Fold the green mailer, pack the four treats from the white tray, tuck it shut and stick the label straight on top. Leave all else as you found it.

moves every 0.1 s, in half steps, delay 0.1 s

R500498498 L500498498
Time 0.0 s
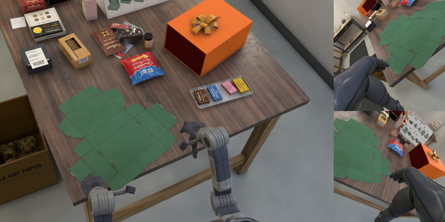C555 R553821438500600500463500593096t515488623i521606624m504606625r487607622l472604602e587837385 L472835386500600500537500407096t515512623i521394624m504394625r487393622l472396602e480851326

R500492498 L500494498
R500480498e500482500 L500480498e500482502
R500464498e500464500 L500464498e500464500
R501452496e500454502 L501452496e500454502
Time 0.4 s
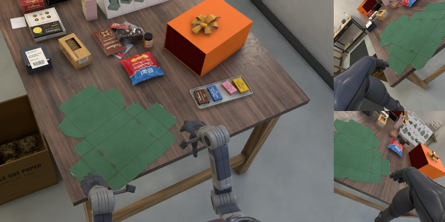C555 R553817438500600500463500593096t515488623i521606624m504606625r487607622l472604602e587833385 L472830387500600500537500407096t515512623i521394624m504394625r487393622l472396602e479847327

R501450496e499454504 L501452496e499454506
R499454496e498458502 L500456498e500458502
R498468498e499466494 L498468498e502464490
hold
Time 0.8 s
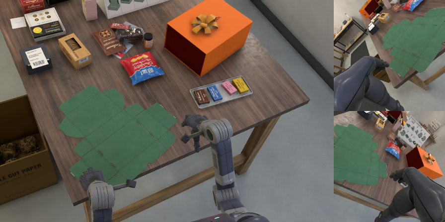C555 R553808438500600500463500593096t515488623i521606624m504606625r487607622l472604602e587824385 L472821387500600500537500407096t515512623i521394624m504394625r487393622l472396602e480838327

hold
hold
R500496498
hold
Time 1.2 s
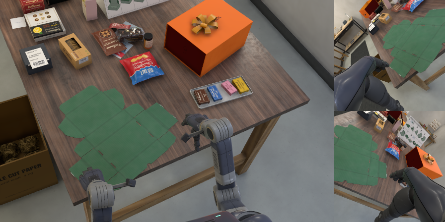C555 R553808438500600500463500593096t515488623i521606624m504606625r487607622l472604602e587823385 L472821387500600500537500407096t515512623i521394624m504394625r487393622l472396602e480837326

hold
B504495503
B511487509
B520477516
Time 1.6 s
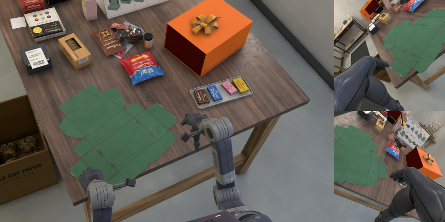C555 R552807439500600501462499592096t515488623i521606624m504606625r487607622l472604602e587823388 L472821387500600500538500408096t515512623i521394624m504394625r487393622l472396602e481837328

B527469521
B533462526
B538457529
L502498498 B541454532
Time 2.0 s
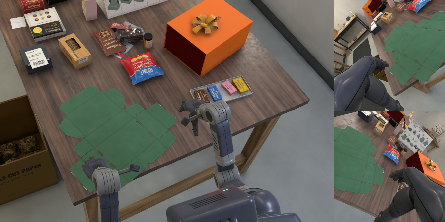C555 R551808460500600500455500589096t515488623i521606624m504606625r487607622l472604602e589823410 L474821402500600500545500411096t515512623i521394624m504394625r487393622l472396602e487837342

B543453533
B543453534
B541454532
B537458529
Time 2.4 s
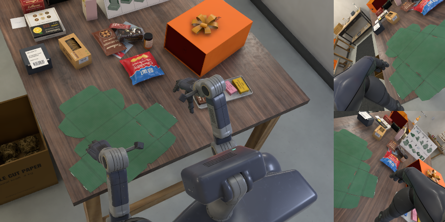C555 R546808485500600500446500584096t515488623i521606624m504606625r487607622l472604602e588823439 L475821419500600500554500416096t515512623i521394624m504394625r487393622l472396602e494837362

B532463525
B526470521
B519478515
B511488509
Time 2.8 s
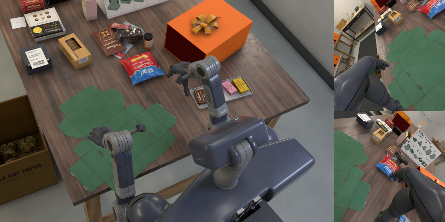C555 R542808500500600500441500581096t515488623i521606624m504606625r487607622l472604602e587823454 L476821430500600500559500419096t515512623i521394624m504394625r487393622l472396602e497837372

hold
hold
hold
hold
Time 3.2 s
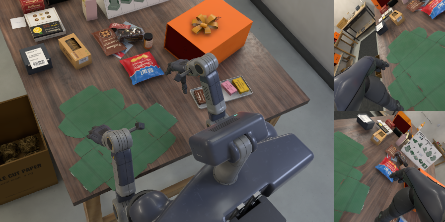C555 R540807500500600500440500580096t515488623i521606624m504606625r487607622l472604602e586823459 L475821430500600500560500420096t515512623i521394624m504394625r487393622l472396602e498837375

hold
hold
hold
hold
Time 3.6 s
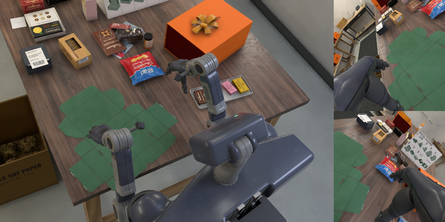C555 R541808502500600500440500580096t515488623i521606624m504606625r487607622l472604602e586823459 L475821432500600500560500420096t515512623i521394624m504394625r487393622l472396602e498837375

hold
hold
R498500498
R490504496500492498500
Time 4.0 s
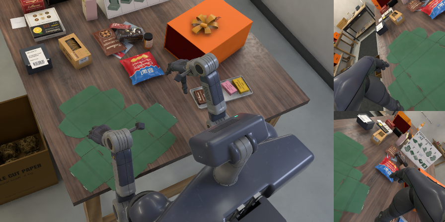C555 R540808501500600500440500580096t515488623i521606624m504606625r487607622l472604602e586823459 L475821431500600500560500420096t515512623i521394624m504394625r487393622l472396602e498837375

R473512492499474492500
R452522484500456488500e497490508
R433532475499438484500e496486512
R420542467499424484500e492484513
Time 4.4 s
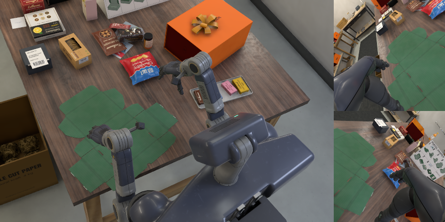C555 R531813499509600501419507558096t515488623i521606624m504606625r487607622l472604602e586822460 L475821431500600500560500420096t515512623i521394624m504394625r487393622l472396602e498837375

R411552460496414485500e488482512
R412560452494408489500e488480514
R417564449493406495500e488478514
R425566448490412500500e488478514
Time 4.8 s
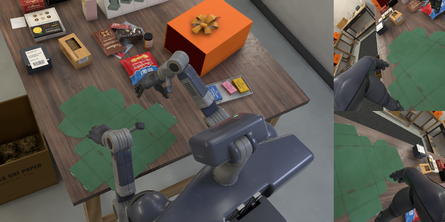C555 R513825489517598506402517495096t515488623i521606624m504606625r487607622l472604602e583817463 L475821431500600500560500420096t515512623i521394624m504394625r487393622l472396602e498837375

R435566449489420506500e486476514
R444560455488432510500e486478512
R455554465488444514500e486480510
R466544474490458515500e489482508
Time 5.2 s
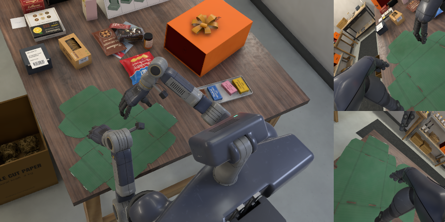C555 R500839480509600504417509445096t515488623i521606624m504606625r487607622l472604602e580812466 L475821431500600500560500420096t515512623i521394624m504394625r487393622l472396602e498837375

R474534484492470515500e491484509
R481524491494480511500e493486507
R491514494497488508500e493492503
Re496496501
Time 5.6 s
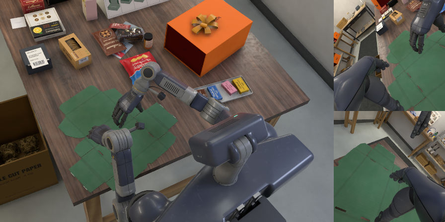C555 R495845478501600500427500431096t515488623i521606624m504606625r487607622l472604602e579810467 L475821431500600500560500420096t515512623i521394624m504394625r487393622l472396602e498837375

R500500498
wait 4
R503498496
R503498494
hold
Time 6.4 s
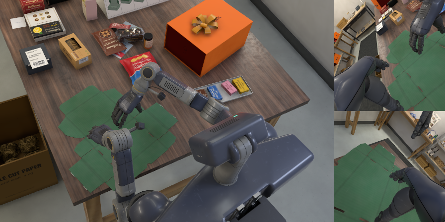C555 R495845478500600500428500431096t515488623i521606624m504606625r487607622l472604602e579810467 L475821431500600500560500420096t515512623i521394624m504394625r487393622l472396602e498837375

hold
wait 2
L500498500
L498496500502500502500
L496492501503500507500e490500496
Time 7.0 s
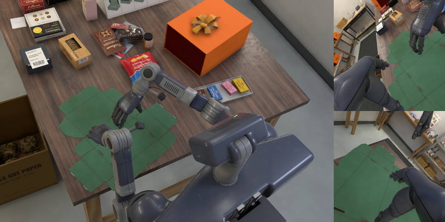C555 R495845478500600500428500431096t515488623i521606624m504606625r487607622l472604602e579810467 L475821432500600500560500420096t515512623i521394624m504394625r487393622l472396602e498837375

L493490505505502509500e485500494
L491486507506502511500e481498491
L491484507508502513500e479498491
L491482509510502516500e478498488
